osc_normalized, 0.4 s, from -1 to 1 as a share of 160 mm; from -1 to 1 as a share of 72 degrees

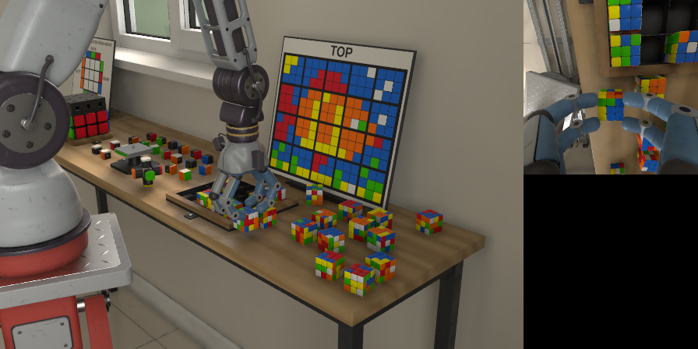R 427 -374 827, 0 0 -100, 34 -94 0, 29, tips 18 -22 130, 18 23 130, -18 22 130, -18 -22 131. Base. Camera -568 -62 1286, 89 -31 -34, -34 -94 -2

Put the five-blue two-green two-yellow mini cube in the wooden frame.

[0.289, 0.075, 0.186, -0.002, -0.001, 0.007, 0.78, 0.000, 0.000, 0.000, 0.000, 0.000, 0.000, 0.000, 0.000, 0.000, 0.000, 0.000, 0.000, 0.000, 0.000, 0.000]
